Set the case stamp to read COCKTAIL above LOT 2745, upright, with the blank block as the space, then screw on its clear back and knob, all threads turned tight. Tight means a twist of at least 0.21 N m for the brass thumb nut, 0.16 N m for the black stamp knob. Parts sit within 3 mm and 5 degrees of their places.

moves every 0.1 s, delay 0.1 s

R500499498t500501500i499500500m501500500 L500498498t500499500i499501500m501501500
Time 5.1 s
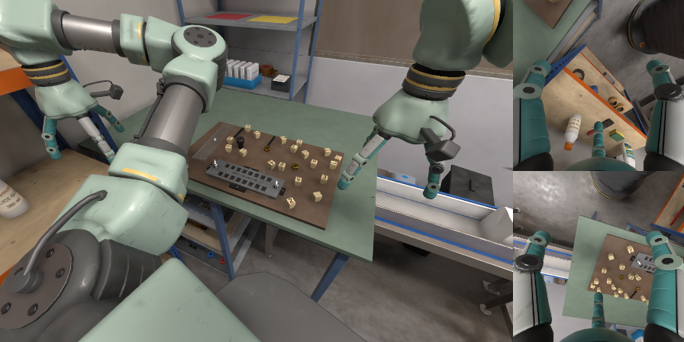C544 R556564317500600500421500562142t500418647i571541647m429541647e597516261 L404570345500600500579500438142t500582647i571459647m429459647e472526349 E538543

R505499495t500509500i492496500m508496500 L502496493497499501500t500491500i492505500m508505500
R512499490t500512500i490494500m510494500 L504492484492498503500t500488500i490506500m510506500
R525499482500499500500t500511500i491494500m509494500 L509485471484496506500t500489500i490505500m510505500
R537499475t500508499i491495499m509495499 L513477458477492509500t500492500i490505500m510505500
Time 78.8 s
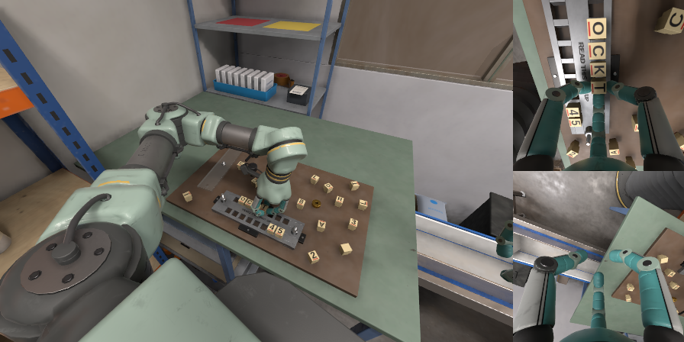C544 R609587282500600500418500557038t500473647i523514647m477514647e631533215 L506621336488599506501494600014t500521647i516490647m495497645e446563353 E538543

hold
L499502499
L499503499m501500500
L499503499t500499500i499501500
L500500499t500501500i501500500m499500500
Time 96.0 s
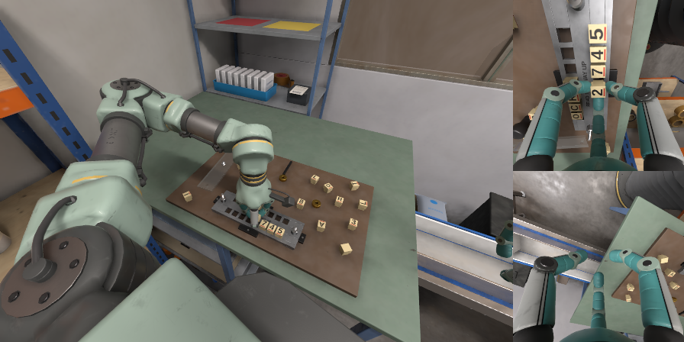C544 R610587282500600500418500557038t500473647i523514647m477514647e631533215 L497618329501600499502499400019t500519647i518490647m489494646e430548350 E538543

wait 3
L499499499
hold
hold
L500499499499500498500
L501499499498501497500
L501500499
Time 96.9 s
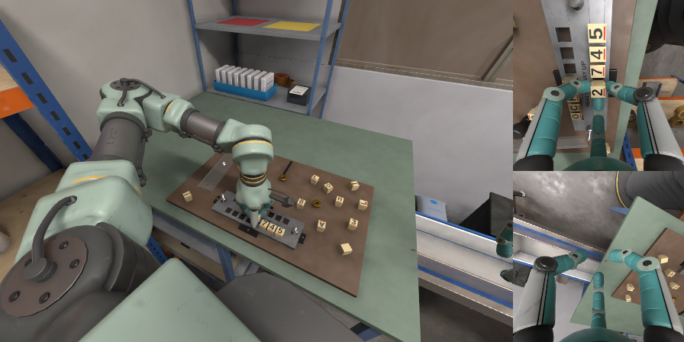C544 R610588282500600500418500557038t500473647i523514647m477514647e631533215 L497618329502600498501498400019t500519647i518490647m489494646e429548350 E538543

L500502499
L499503499
L499503499m502501499
L500504499
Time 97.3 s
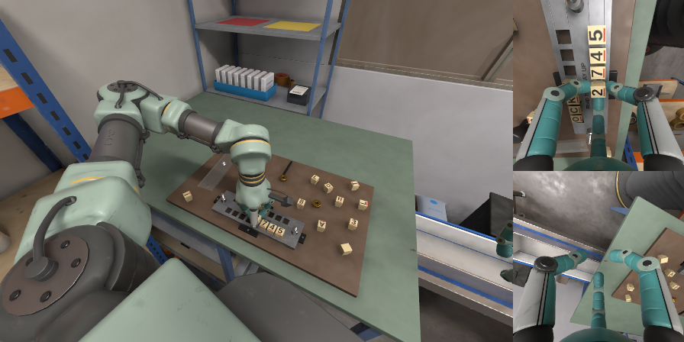C544 R610587282500600500418500557038t500473647i523514647m477514647e631533215 L497619329503600498501497400019t500519647i518490647m489494646e428549350 E538543

L500505499
L500504499
hold
hold
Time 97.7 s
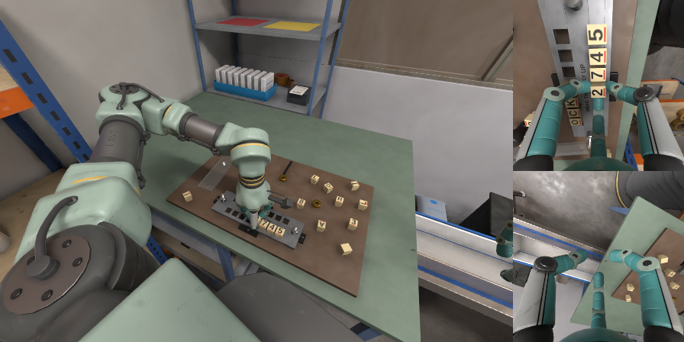C544 R610587282500600500418500557038t500473647i523514647m477514647e631533215 L497621329503600498501498400019t500519647i518490647m489494646e429550350 E538543

hold
L500501498
L500503498t500497499i497503499m501501500
Lt500499500i499501500
L499500499t500501500i501500500m499500500
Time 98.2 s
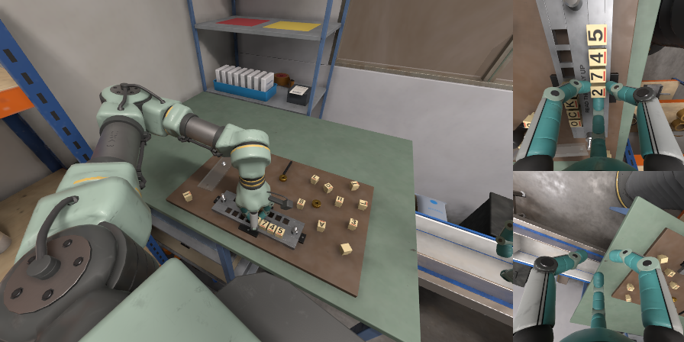C544 R610587282500600500418500557038t500473647i523514647m477514647e631533215 L497622328503600498501497400019t500519647i518490647m489493647e429551350 E538543

L499497499t500502500i502499500m498499500
L499495499t500503500i503498500m497498500
L500488499t500504500i504498500m496497500
L502479498500499499500t500504500m491495500
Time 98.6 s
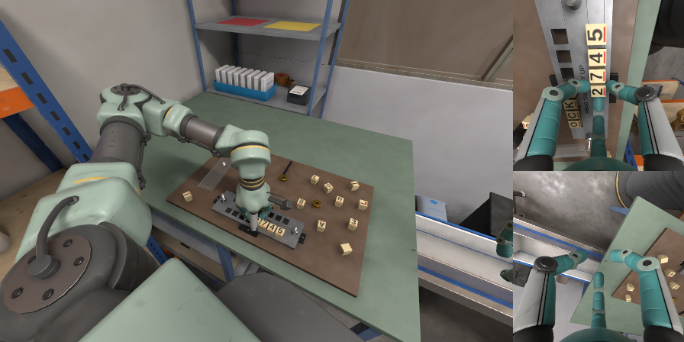C544 R610587282500600500418500557038t500473647i523514647m477514647e631533215 L497621328503600498501498400026t500523647i521488647m486492646e429550350 E538543

L510473496500494500500i501499500
L521473492500487501500i501500500m493496500
L538480486500477501500t500502500i501499500m495497500
L552489481499469502500
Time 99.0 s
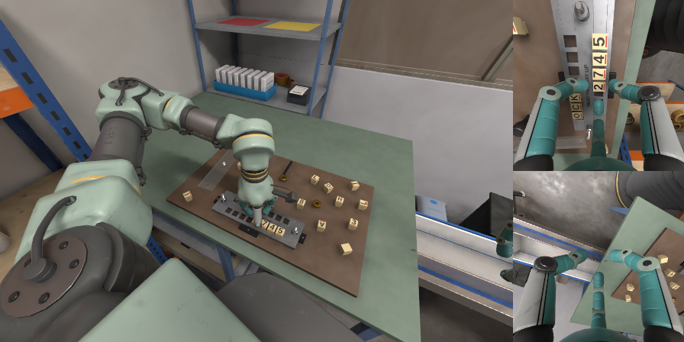C544 R610587282500600500418500557038t500473647i523514647m477514647e631533215 L502613327503600498510498401035t500526647i522487647m479488646e436546352 E538543

L564496477499462502500
L570499475500458502500
L573499473500456501500
L573498473500456501500
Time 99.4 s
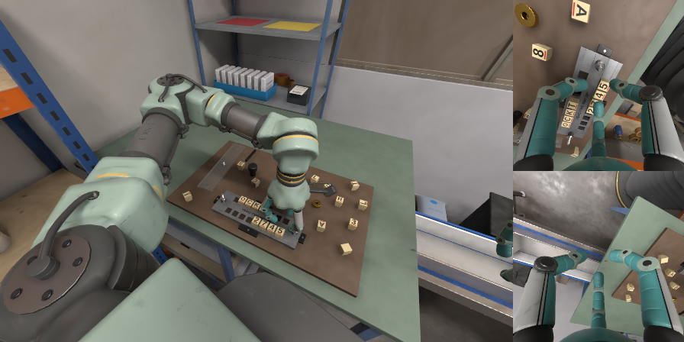C544 R609588282500600500418500557038t500473647i523514647m477514647e630533215 L526612319501600499558498419039t500527647i523486647m476486646e465548354 E538543

L570498474500457501500
L564499476501460501500
L552501480501468500500
L538503486501476500500
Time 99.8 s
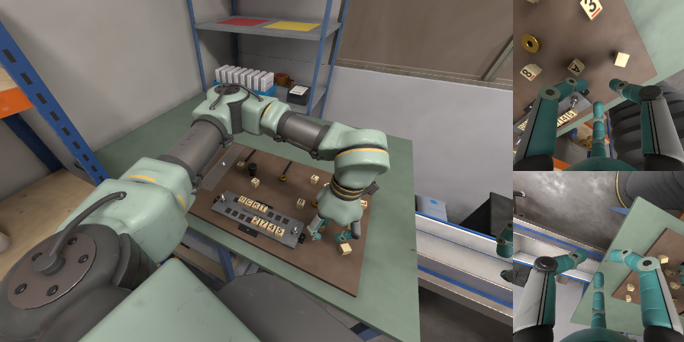C544 R609588282500600500418500557038t500473647i523514647m477514647e630532215 L549612311500600500589500454039t500527647i523486647m476486646e490552349 E538543

L521506492500486500500
L508508497
L501506499500498499500
L499503500
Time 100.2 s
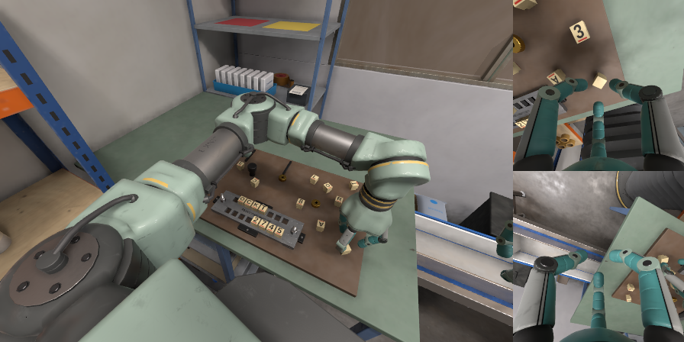C544 R609588282500600500418500557038t500473647i523514647m477514647e630533215 L555614309499600500594501466039t500527647i523486647m476486646e495554347 E538543

hold
hold
hold
hold
hold
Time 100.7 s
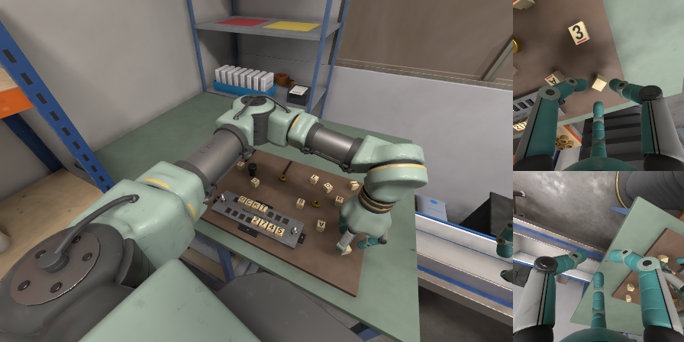C544 R609588282500600500418500557038t500473647i523514647m477514647e630533215 L555615309500600500594500466039t500527647i523486647m476486646e495555347 E538543

L497499500
hold
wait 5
L499502500
L499506500
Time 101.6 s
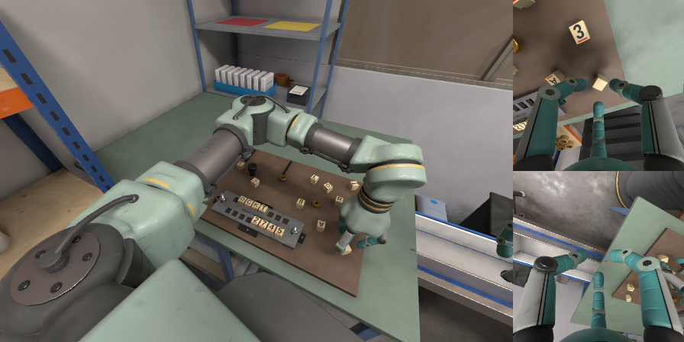C544 R609588282500600500418500557038t500473647i523514647m477514647e630533215 L554615309500600500594500466039t500527647i523486647m476486646e495555347 E538543

L499511500
L499515499t500495500i496503500m503502500
L499515499t500494500i495503500m504502500
L498514499t500494500i495503500m504502500
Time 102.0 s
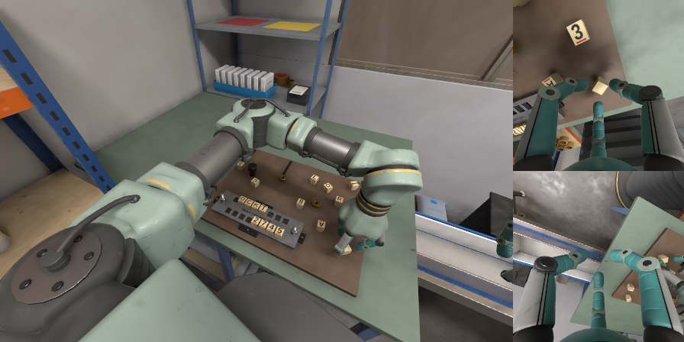C544 R609588282500600500418500557038t500473647i523514647m477514647e630533215 L555620309500600500594500466033t500523647i521488647m478487647e495558347 E538543

L498509500t500494500i495503500m504502500
Lt500494500i495503500m504503500
Lt500494500i495503500m504503500
Lt500500499i495503500m499500500
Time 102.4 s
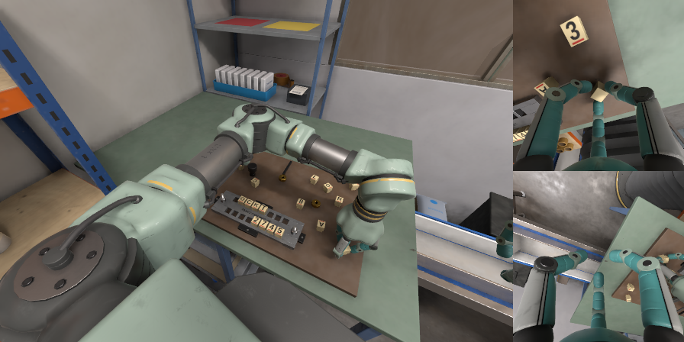C544 R609588282500600500418500557038t500473647i523514647m477514647e630533215 L555622309500600500594500466022t500518648i515491647m481489647e495559347 E538543

Li495503499m499500499
Li494503499
Lt500497499i498502499m504502499
Lt500495498i496502497m506504498
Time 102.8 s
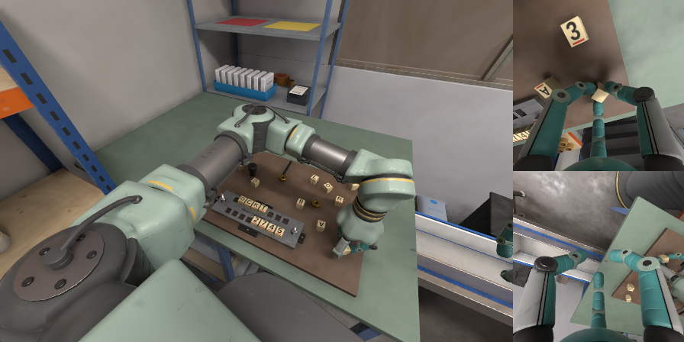C544 R609588282500600500418500557038t500473647i523514647m477514647e630533215 L554623309500600500594500466020t500519646i510494647m480488646e495559347 E538543

Lt500495499i497502498
hold
hold
hold
